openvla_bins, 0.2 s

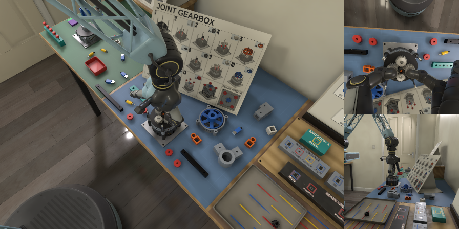R -30 -3 772, -3 47 88, -68 -65 33, 21, tips 0 -23 157, 30 125 157, 0 21 160, -30 123 158. Camera 746, -2 -52 -86

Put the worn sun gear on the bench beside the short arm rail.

128 128 128 128 128 128 35 128 128 128 128 128 128 128 128 128 128 128 128
